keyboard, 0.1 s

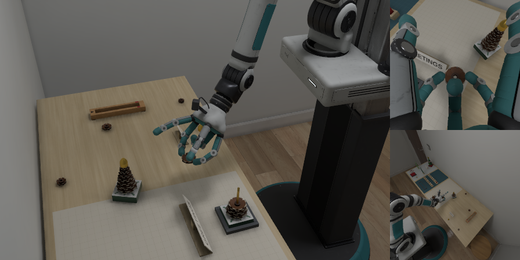R -17 752 881, -53 65 -54, -6 61 79, 81, tips 0 -96 145, 104 -33 136, 16 22 147, 12 -17 94, -25 -9 146. Base. Camera 891, 0 60 80, 100 0 0

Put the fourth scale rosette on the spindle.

> d18 r2 s16 q3 x1
